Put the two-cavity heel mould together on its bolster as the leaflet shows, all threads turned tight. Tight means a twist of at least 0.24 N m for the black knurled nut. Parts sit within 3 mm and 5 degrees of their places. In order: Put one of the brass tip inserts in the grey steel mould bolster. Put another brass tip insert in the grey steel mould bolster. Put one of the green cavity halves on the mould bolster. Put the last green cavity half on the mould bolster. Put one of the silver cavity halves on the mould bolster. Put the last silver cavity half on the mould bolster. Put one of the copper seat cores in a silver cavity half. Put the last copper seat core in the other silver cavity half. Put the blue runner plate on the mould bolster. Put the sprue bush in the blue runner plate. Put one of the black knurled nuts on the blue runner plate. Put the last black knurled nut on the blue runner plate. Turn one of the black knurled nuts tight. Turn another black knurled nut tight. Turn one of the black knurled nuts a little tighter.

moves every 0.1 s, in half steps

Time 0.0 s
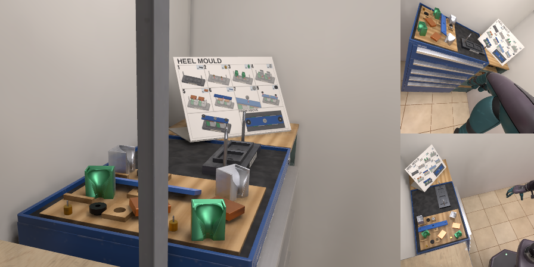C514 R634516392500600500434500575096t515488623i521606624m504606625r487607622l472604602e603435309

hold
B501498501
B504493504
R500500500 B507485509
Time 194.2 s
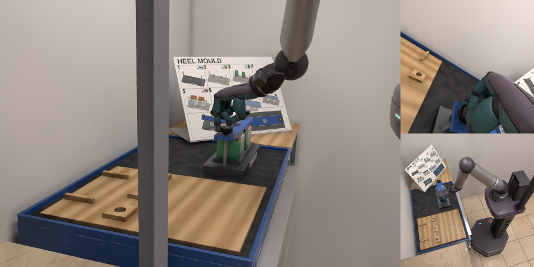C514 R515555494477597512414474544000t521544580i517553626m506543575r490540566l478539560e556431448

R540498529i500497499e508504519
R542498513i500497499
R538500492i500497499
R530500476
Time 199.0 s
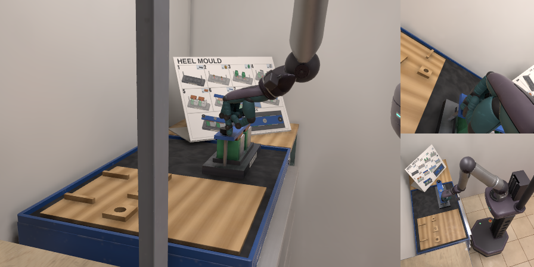C514 R519556488477597512414474544000t521544580i518544623m506543575r490540566l478539560e556430446

R473498518
R487498530
R500500536i499506502
R512498540
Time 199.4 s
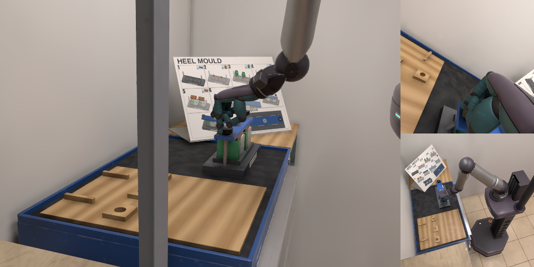C514 R515556491477597512414474544000t521544580i518547624m506543575r490540566l478539560e555431447

R524500544i499506502
R533500536i499501500
R538500525i499500500
R538498506i500499500
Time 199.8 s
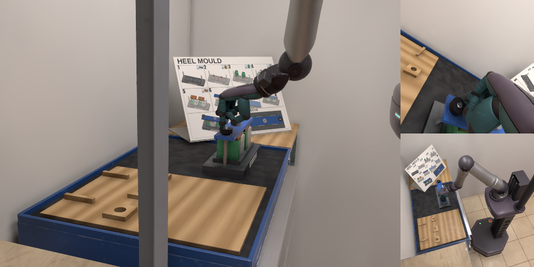C514 R518556497477597512414474544000t521544580i516553626m506543575r490540566l478539560e558431452

R534498490i500498499
R525498476i501495499
R517500467i501494498
R503500457
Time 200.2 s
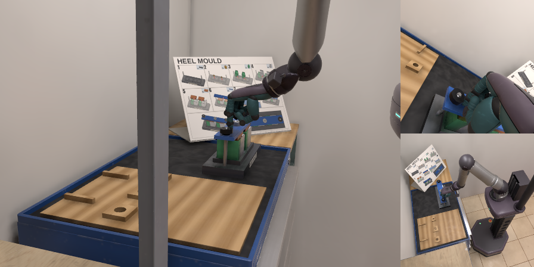C514 R524556496477597512415474545000t521544580i516553626m506543575r490540566l478539560e559431452

R491500451i501492498
R471500449i501493498
R465500461e482500469
R475498469i499503501e484500472
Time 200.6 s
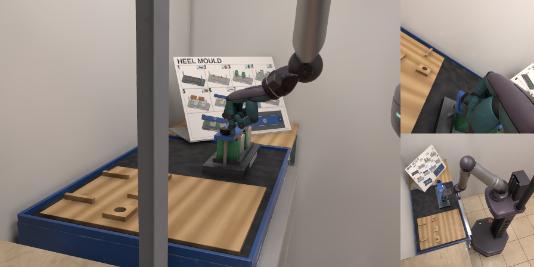C514 R521556488477597512414474544000t521544580i518544623m506543575r490540566l478539560e557430448

R490494473i499503501
R501474480
R505458489
R505460497
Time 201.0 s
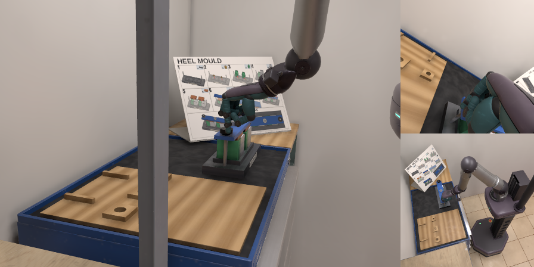C514 R520553485477597512414474544000t521544580i518546624m506543575r490540566l478539560e558427443

Ri500502501
hold
hold
R508492516
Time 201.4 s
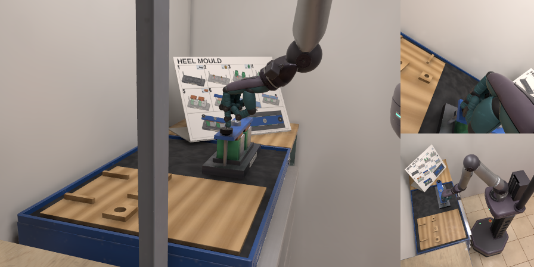C514 R520550485477597512414474544000t521544580i518547624m506543575r490540566l478539560e560424442

R517486537
R529486569
R541492595
R550498616
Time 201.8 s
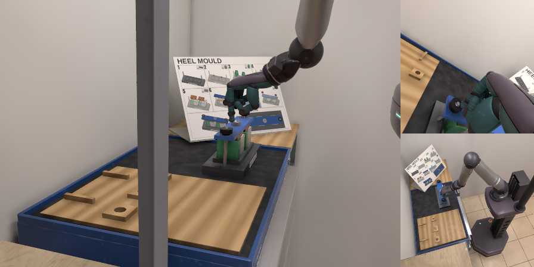C514 R523548495477597512414474544000t521544580i518548624m506543575r490540566l478539560e564424448

R553500623
R555500627
R555498624e522532567
R556498626
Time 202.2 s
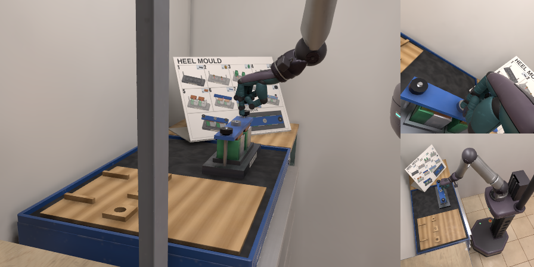C514 R532549517477597512414474544000t521544580i518548624m506543575r490540566l478539560e569428461

R553500623
R552504619
R547512608
R535526578
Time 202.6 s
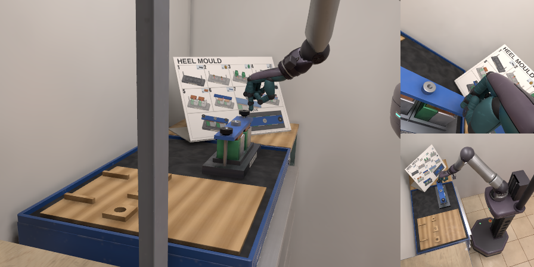C514 R540549536477597512414474544000t521544580i518548625m506543575r490540566l478539560e572436472

R520538544
R500532522
R485516510
R473504496
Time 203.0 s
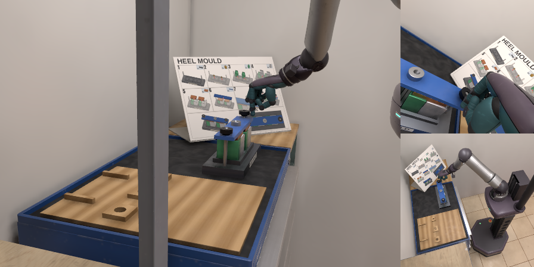C514 R542555545477597512414474544000t521544580i518548625m506543575r490540566l478539560e572442478

R468498480
R462498479
R459498489i499504501
R463498505i499505502
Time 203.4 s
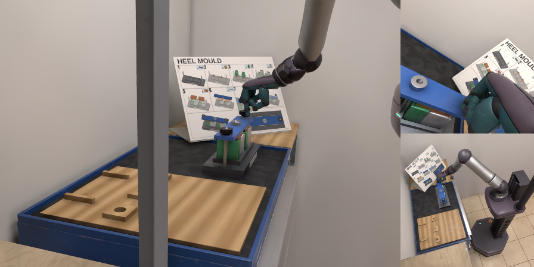C514 R536555542477597512414474545000t521544580i518542622m506543575r490540566l478539560e570442476

R473498520i498508503
R489498534i498509503
R504498543
R521498546i499506502
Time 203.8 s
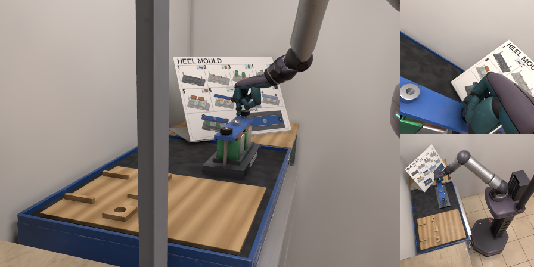C514 R531555546476597511414474544000t521544580i517549625m506543575r490540566l478539560e569444477

R536498541i499505501
R544498526i499501500
R543498510i500499500
R537500490
